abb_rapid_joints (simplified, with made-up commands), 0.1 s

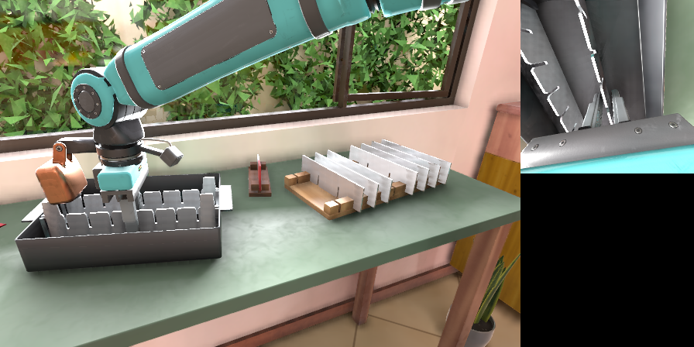R joints -36 18 95 0 67 -28, 670 438 793, 0 0 -100, -89 45 0, 18. Camera 153 513 1103, 76 -50 -41, -55 -84 0
MoveAbsJ [-35.6,17.7,95.3,0.2,66.6,-27.8], v10, fine, tool0;
g_MoveTo 17.8;

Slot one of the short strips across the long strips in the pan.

MoveAbsJ [-35.5,16.2,92.4,0.2,71.0,-27.6], v150, fine, tool0;
